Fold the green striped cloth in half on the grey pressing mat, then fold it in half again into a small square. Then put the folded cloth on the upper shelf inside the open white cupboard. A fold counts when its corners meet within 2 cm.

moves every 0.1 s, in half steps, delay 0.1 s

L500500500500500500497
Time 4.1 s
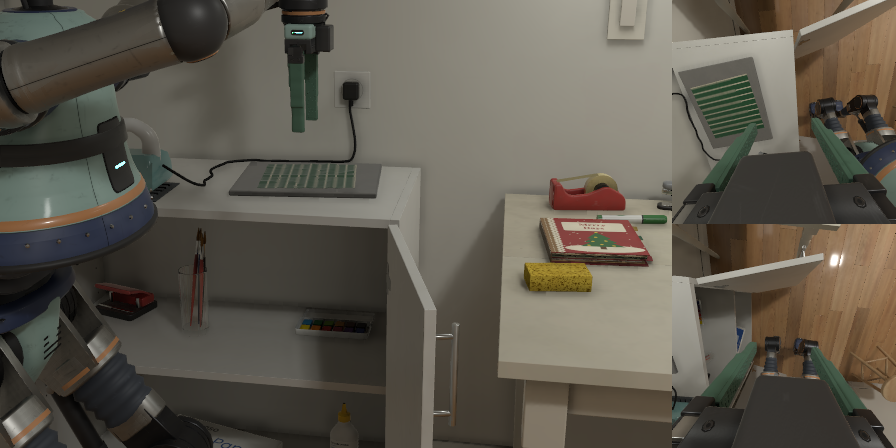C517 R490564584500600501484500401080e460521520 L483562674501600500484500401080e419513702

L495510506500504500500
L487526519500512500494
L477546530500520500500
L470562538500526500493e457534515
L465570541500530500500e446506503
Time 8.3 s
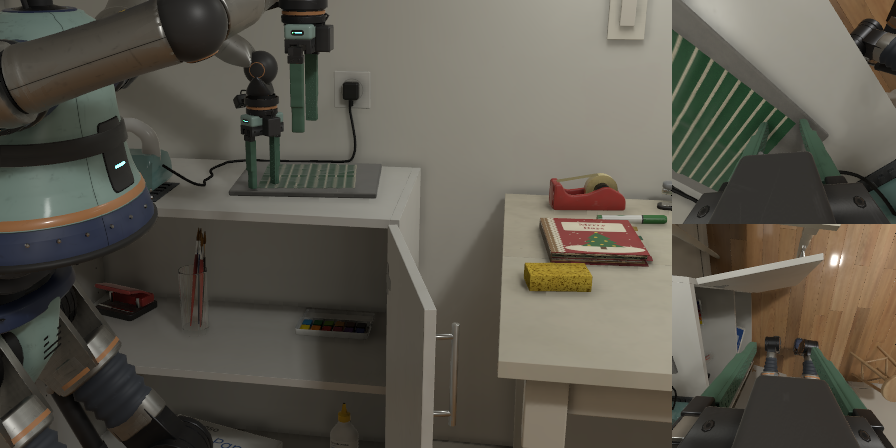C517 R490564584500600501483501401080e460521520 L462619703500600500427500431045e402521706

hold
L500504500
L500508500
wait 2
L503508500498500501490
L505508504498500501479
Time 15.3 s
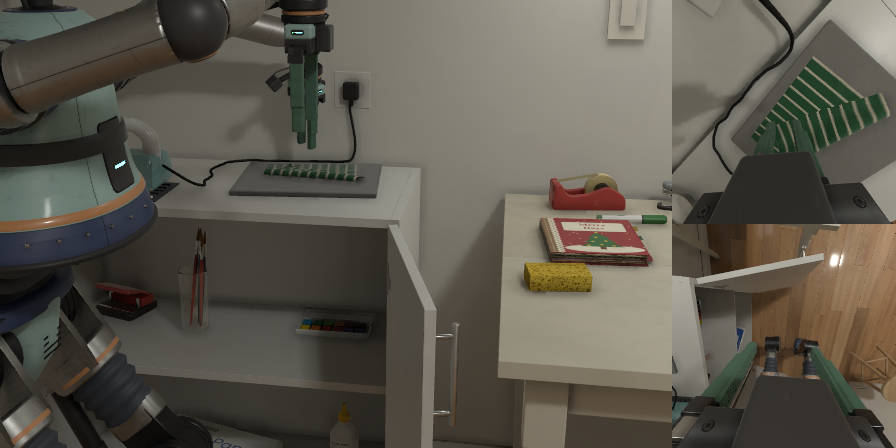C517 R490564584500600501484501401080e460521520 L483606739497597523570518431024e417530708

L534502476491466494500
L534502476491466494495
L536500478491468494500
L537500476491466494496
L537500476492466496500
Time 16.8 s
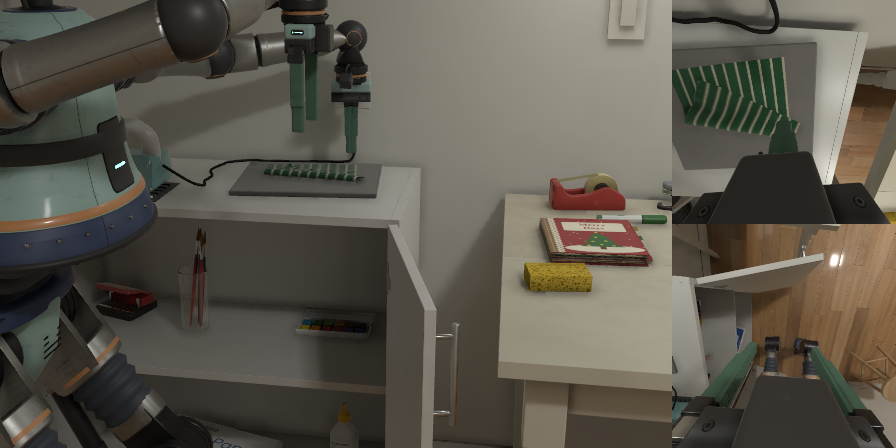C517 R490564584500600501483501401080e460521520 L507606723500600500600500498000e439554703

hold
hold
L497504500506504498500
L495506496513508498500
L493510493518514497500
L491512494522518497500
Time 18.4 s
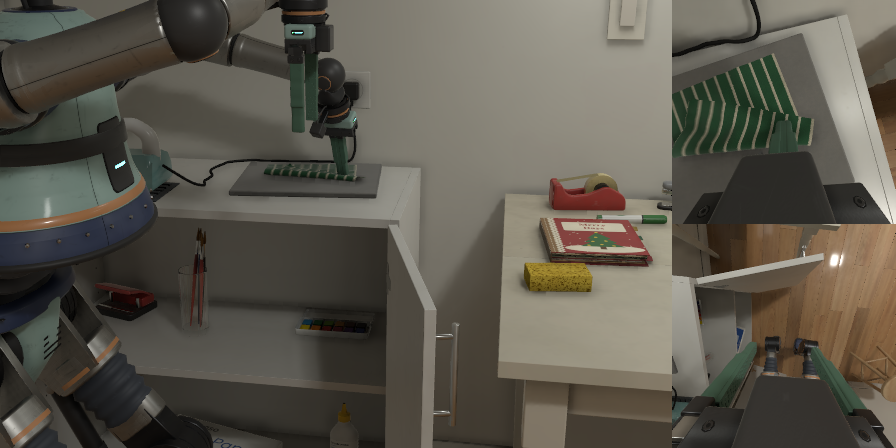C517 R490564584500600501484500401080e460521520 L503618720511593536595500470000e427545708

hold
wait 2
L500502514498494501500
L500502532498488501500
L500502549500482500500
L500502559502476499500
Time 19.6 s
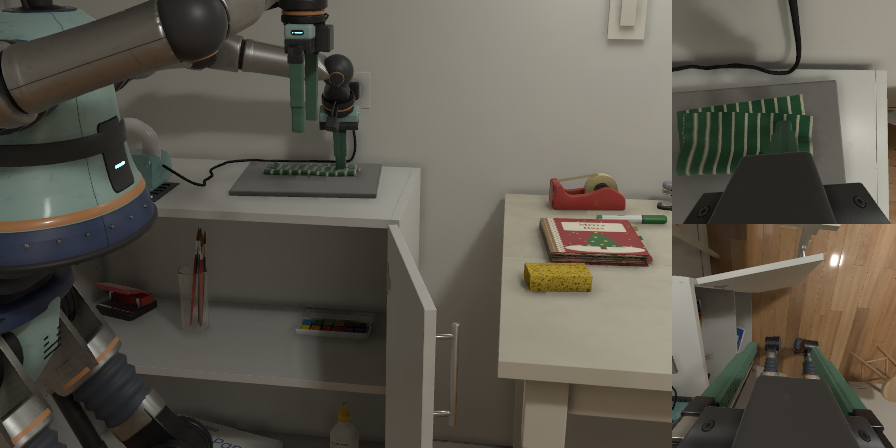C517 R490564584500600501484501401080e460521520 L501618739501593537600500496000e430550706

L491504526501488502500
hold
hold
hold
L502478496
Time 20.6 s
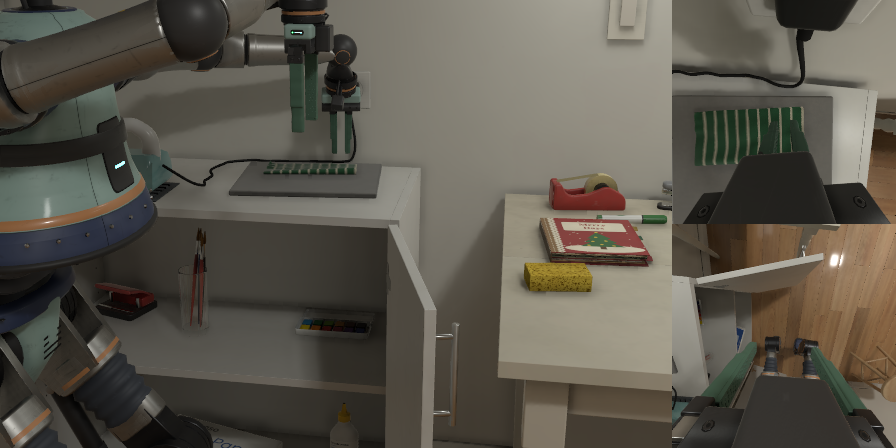C517 R490564584500600501483501401080e460521520 L501609741499596528600500502021e433551705

L519488485480504499500
L514490488486504500500
hold
hold
hold
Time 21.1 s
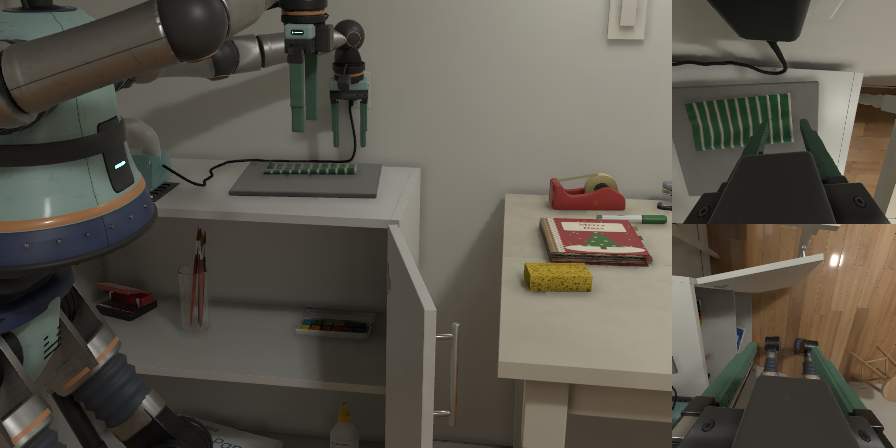C517 R490564584500600501484501401080e460521520 L506607737500599510600500498046e440554702

hold
L503518500498500501500
L503536500
L503548500497500500500
L502550499e499508498
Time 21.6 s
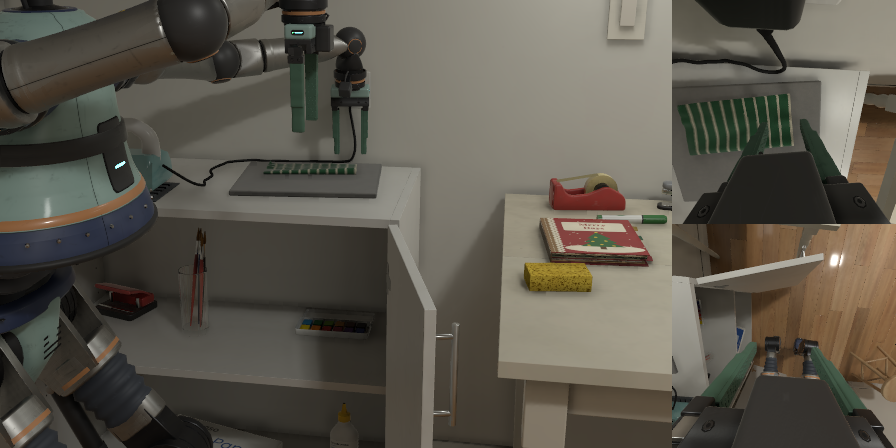C517 R490564584500600501484501401080e460521520 L506612737500600510600500498046e441556701

L502540499
L500528500
L500516500
hold
hold
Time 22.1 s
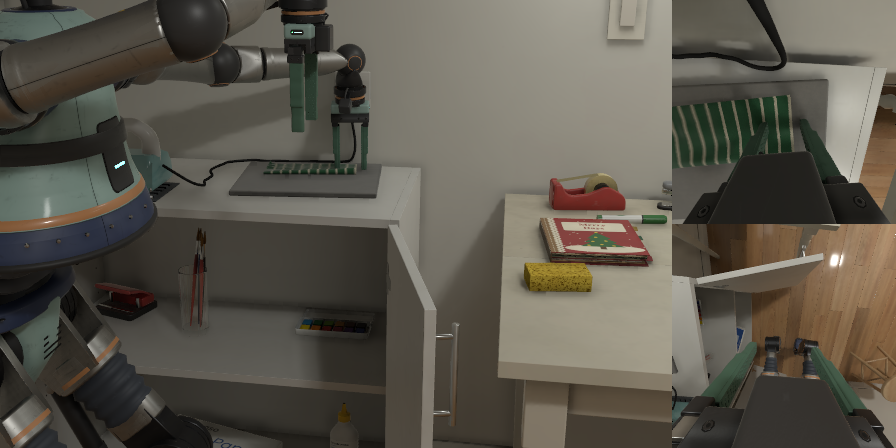C517 R490564584500600501484501401080e460521520 L506619737500600509600500498046e442558701

L497506500500500500489
L493506500500500500478
L488506501
L490506500499500498478
L490506500
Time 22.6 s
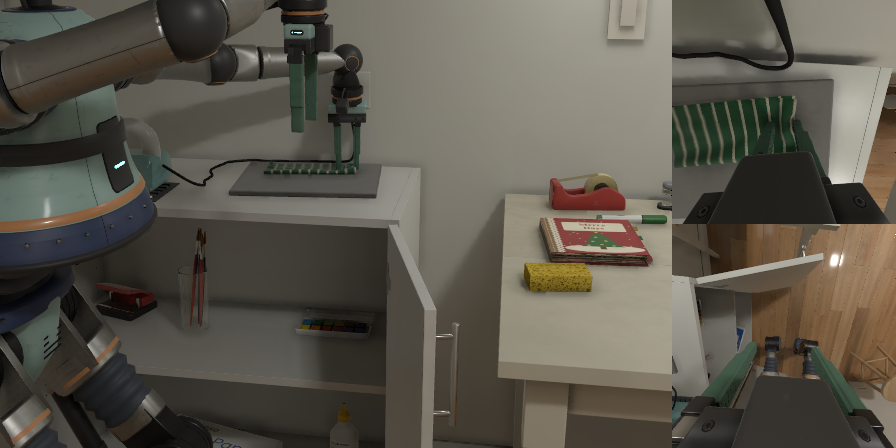C517 R490564584500600501484501401080e460521520 L504619737500600509600500498022e440557702

L489506498500502500491
L487506499500500500493
L487506499498500501497
L490506500498500501500
L493506500
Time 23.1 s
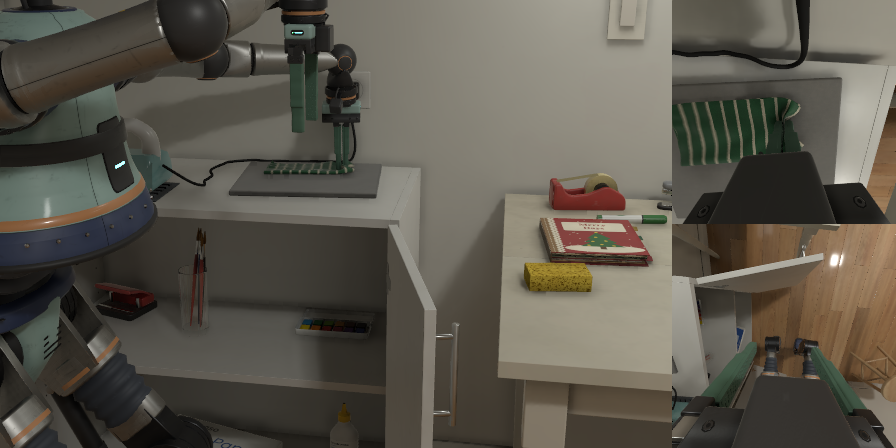C517 R490564584500600501483501401080e460521520 L501619737500600509600500498002e436555704

hold
hold
hold
L491490501503500500500
L484472501506500498500
L473452500506500498500
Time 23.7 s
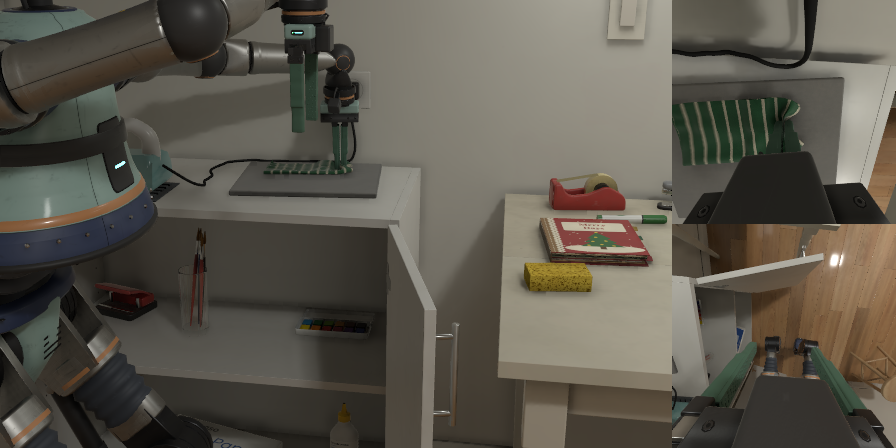C517 R490564584500600501484500401080e460521520 L500617737501599510600499498002e432551706

L460442499
L444454500496500501500
L432474501488500501500
L425496501485500503500
L427514500483500504500
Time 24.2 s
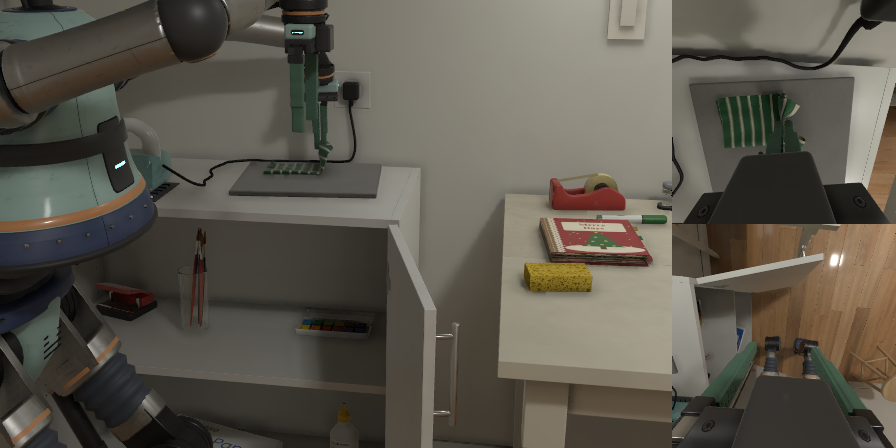C517 R490564584500600501483500401080e460521520 L488607737502600509600499498002e421534708

L440526501487500502500
L452530502491500501500
L466526500
L478520500
L488512501
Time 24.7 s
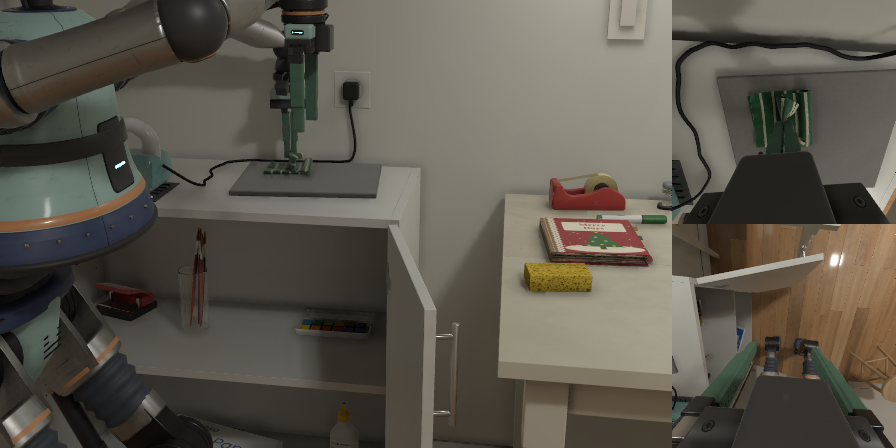C517 R490564584500600501484501401080e460521520 L473613738500600500600500498002e414525707

hold
hold
L500500500
L500500500500500500513
hold
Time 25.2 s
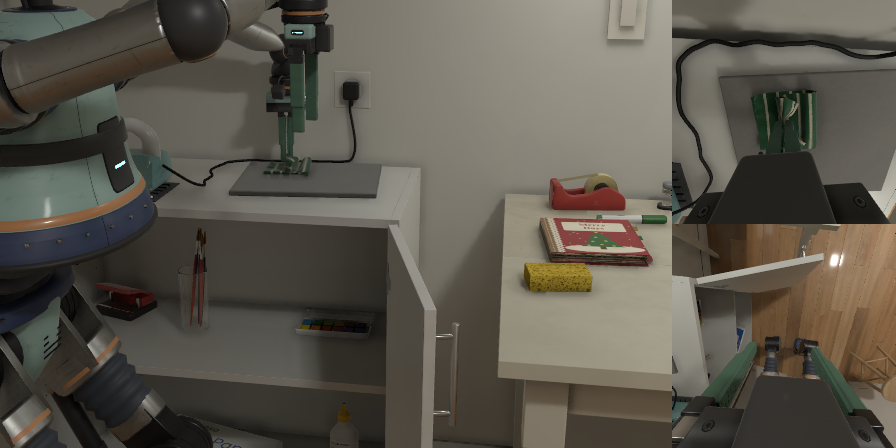C517 R490564584500600501484501401080e460521520 L472614738500600500600500498008e414525707

L497500500500500500523
L493500500
L488502501500500500522
L483504500
L480508499500500503500
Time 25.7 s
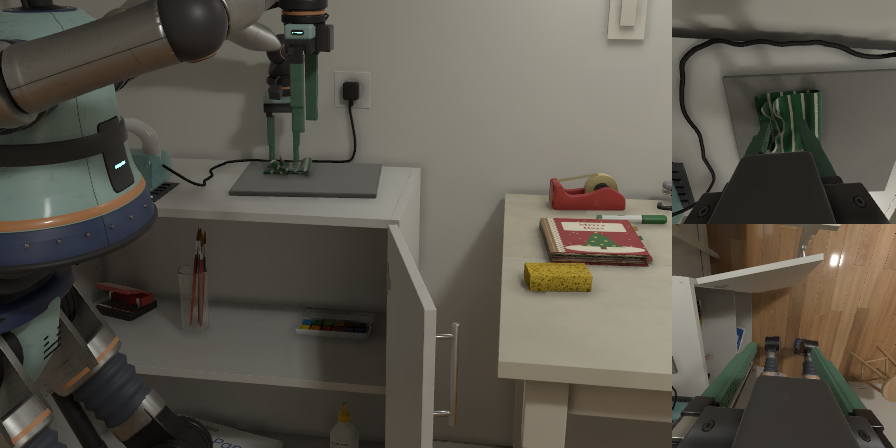C517 R490564584500600501483501401080e460521520 L470614738500600500600500498044e414524707

L480514499501500504500
L480520499502500506500
L471514501501500504500
L464504501
L460498501
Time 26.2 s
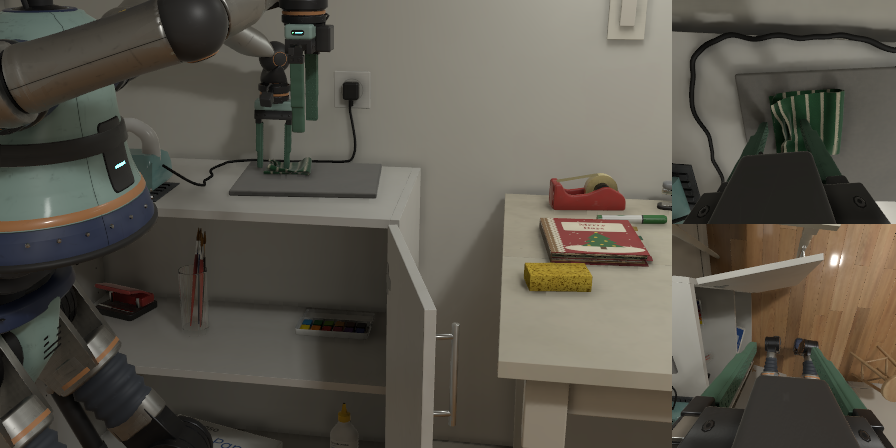C517 R490564584500600501483500401080e460521520 L463618738496600500600504498046e412523707

L461496500
L476478500
L496458501
L516452499507500500500
L532458500516500499503
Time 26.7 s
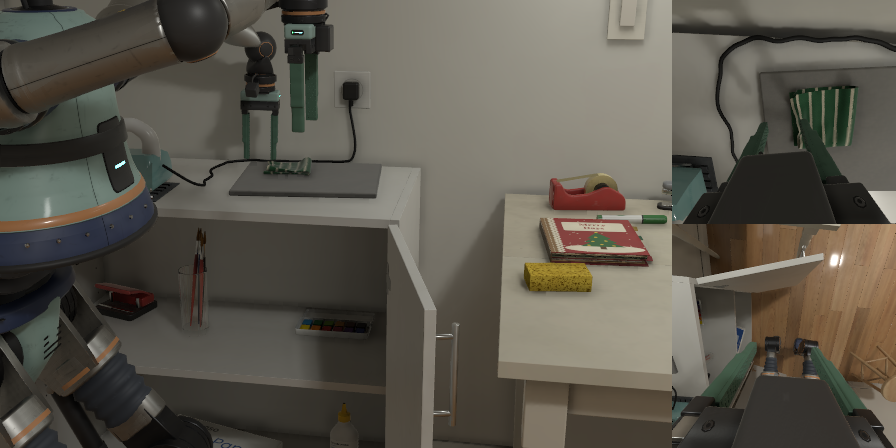C517 R490564584500600501483501401080e460521520 L457611738497600501600503498046e407517705

L544472501525500497500
L555486498529500497500
L559492498532500497500e528496498
L558494496532502497500
L552494498529502497500
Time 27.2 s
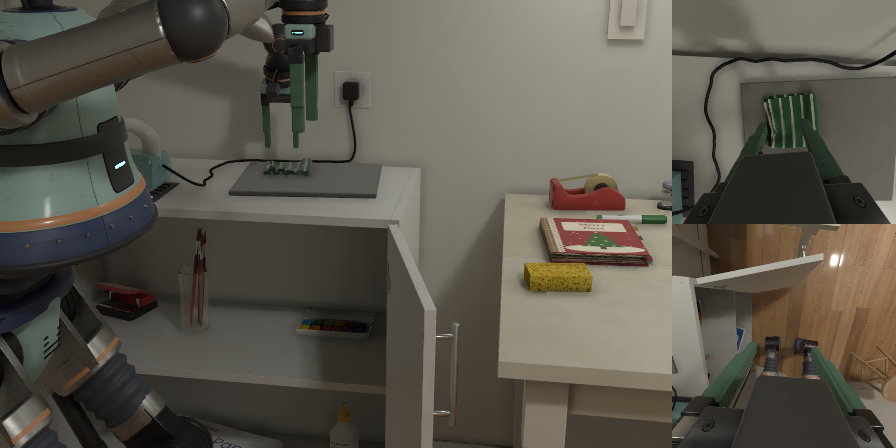C517 R490564584500600500484500401080e460521520 L471605738499596526600502498049e411513703

L543494499524500496500
L533494499518500497503
L522496500513500498500
L512498499
hold
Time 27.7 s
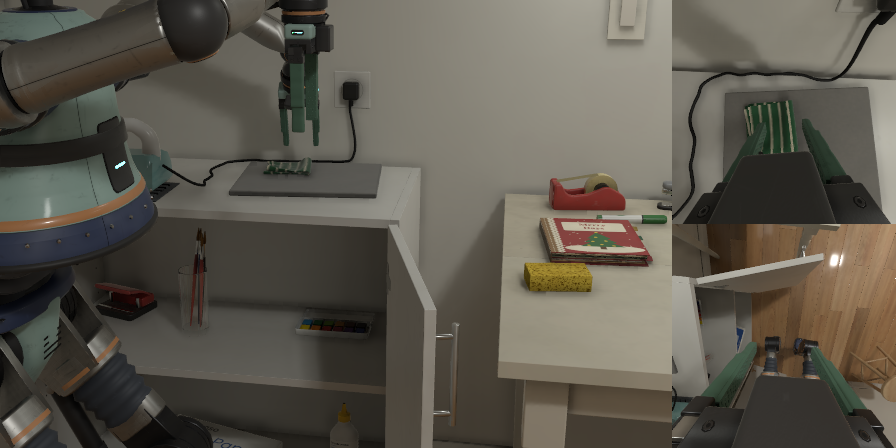C517 R490564584500600501484500401080e460521520 L480604737501590544600500498052e418515703

hold
hold
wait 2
L500520500
L499540498
L499556498
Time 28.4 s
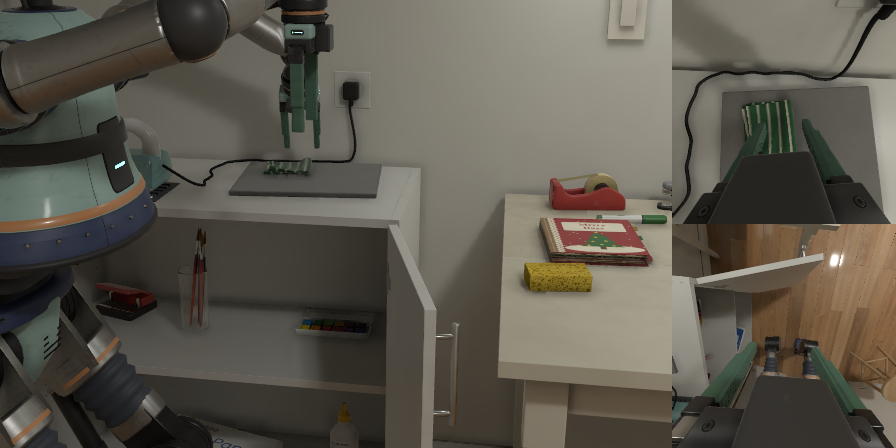C517 R490564584500600501483501401080e460521520 L480607737501590543600500498052e419516704

L499556498
L497546500
L500532500
L500518500
hold
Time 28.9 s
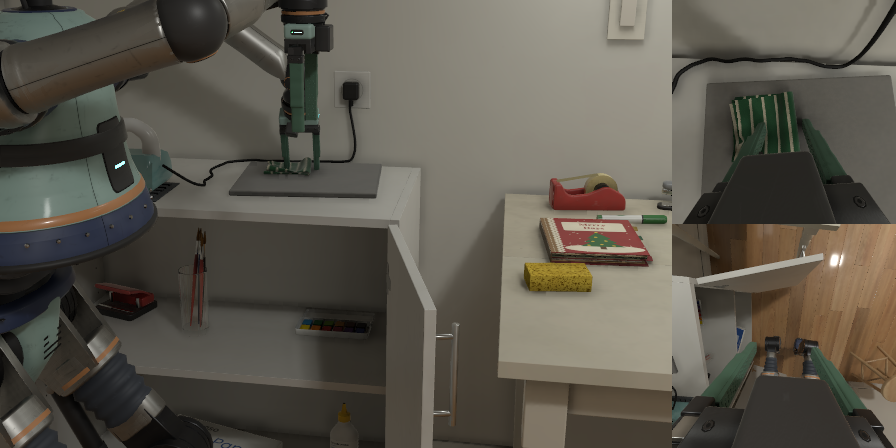C517 R490564583500600501484501401080e460521520 L480617737501590544600500498052e422523706

hold
L497512500499500498491
L494512499499500498483
L490512500
L494512499499502498490
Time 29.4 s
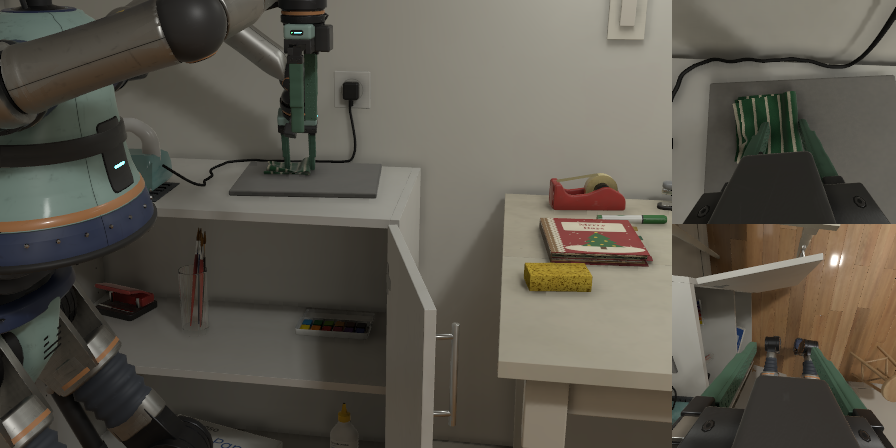C517 R490564584500600501484501401080e460521520 L479617737500589545600501498037e422523706

L494512499497502500490
L493512500496500498490
L493512500498500497490
L492512499499500498490
L492512499497500500493
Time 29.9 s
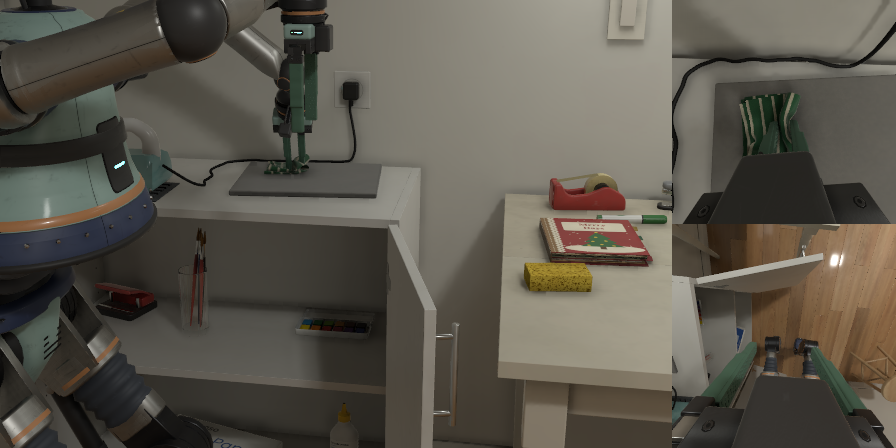C517 R490564584500600501483501401080e460521520 L477617737500589545600501498014e421520705

L489512498497500500493
L486512498
L484512499
L487512499498500501497
hold
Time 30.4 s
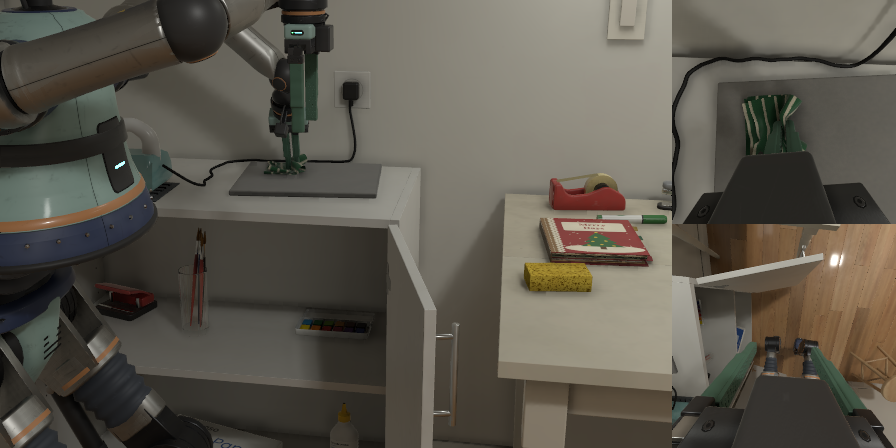C517 R490564584500600501483501401080e460521520 L475617737502590545600499497003e420518705

hold
hold
L487490499
L483464500
L487428502
L489408498501500502500
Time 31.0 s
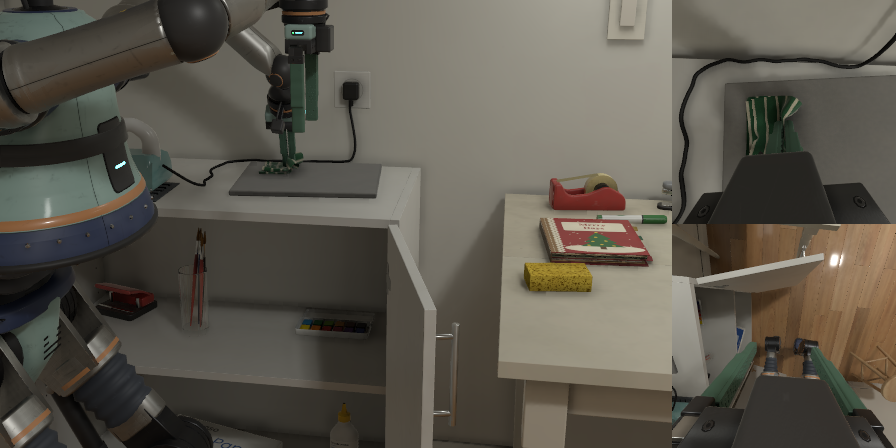C517 R490564584500600500483500401080e460521520 L473612737501590544600500497003e416511702

L502410486508500501500
L520422473516500501500e502458474
L540436460524500500500
L553448451530500498500
L554458452530500498500
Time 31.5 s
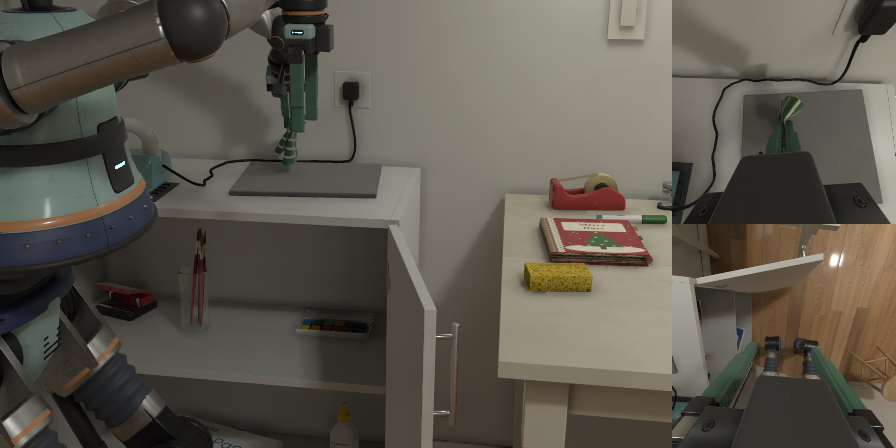C517 R490564584500600500483500401080e460521520 L476592732501584554600500497003e416502697

L546466458526500499500
L534474469519500499500
L526482477514500500500
L512490489
L505498497
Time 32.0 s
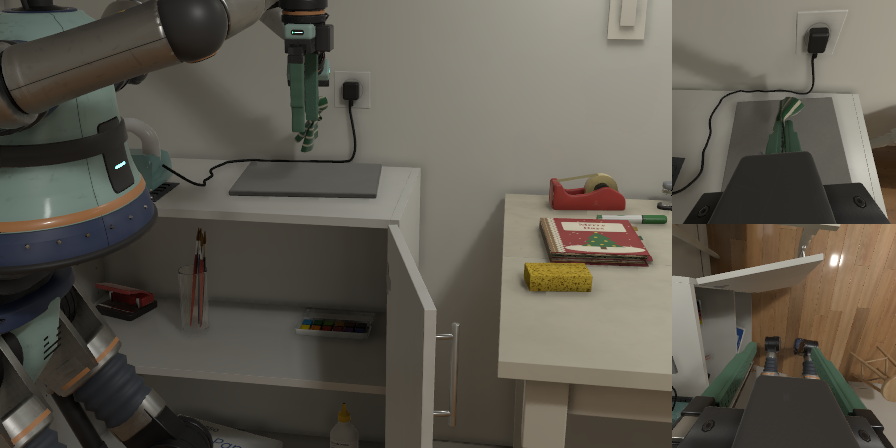C517 R490564584500600500483500401080e460521520 L488583721501570571600500498003e430502694

hold
hold
hold
hold
hold
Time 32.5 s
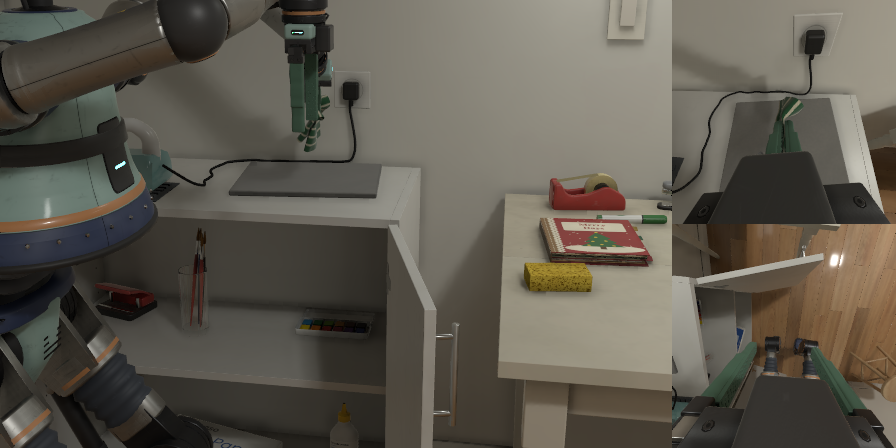C517 R490564584500600501484501401080e460521520 L488583721502570571600500498003e430502694

hold
hold
hold
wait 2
L497500500
L493504493497496500500
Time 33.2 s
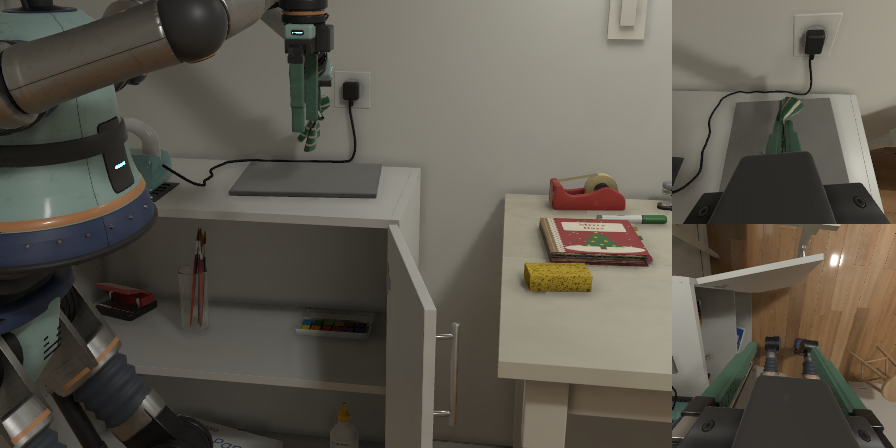C517 R490564584500600501483501401080e460521520 L488583721502570571600500498003e429502694

L485508481490492500500
L474516467484488499500e482520520
L468520451480484499500e477540533
L470522436473484500500e476550536
L472520422470488499500e476558536
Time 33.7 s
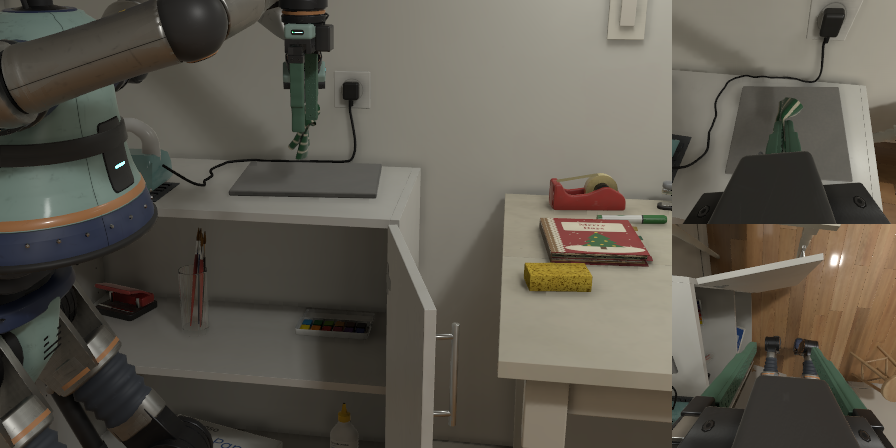C517 R490564584500600501484501401080e460521520 L483586714496577563600499506003e426507698

L475516412469490497500e478568535
L481510411471494496500e485570530
L485504413471498496500e493574525
L489498418472502498500e497568519
L489494422474506498500e502558513
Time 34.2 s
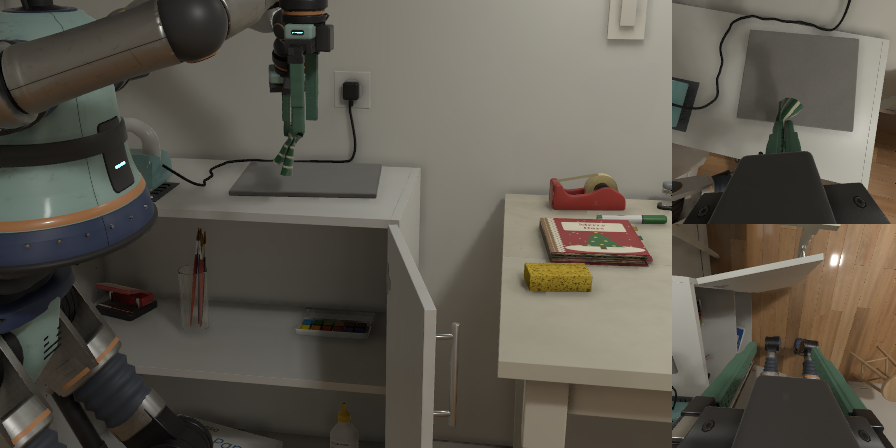C517 R490564584500600501484501401080e460521520 L477590691495592538599499513003e421524706

L489488425476510497500e509552506
L490484426477512499500e511542505
L489482432476512500500e511532502
L490482436478514500500
L489480442480514499500
